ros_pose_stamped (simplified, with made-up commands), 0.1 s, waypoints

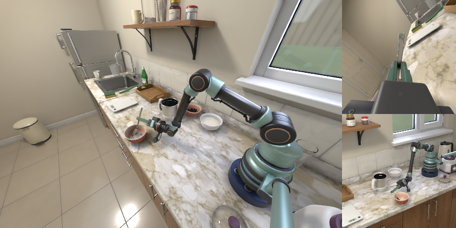R 588 196 92, 95 32 -8, 17 -69 -70, 8. Camera 47 403 523, 62 -52 -58, -65 -76 0
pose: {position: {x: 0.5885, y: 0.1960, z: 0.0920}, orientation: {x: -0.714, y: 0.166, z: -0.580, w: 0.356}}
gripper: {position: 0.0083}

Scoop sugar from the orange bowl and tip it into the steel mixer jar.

pose: {position: {x: 0.5615, y: 0.1796, z: 0.0920}, orientation: {x: -0.716, y: 0.168, z: -0.577, w: 0.355}}
gripper: {position: 0.0000}
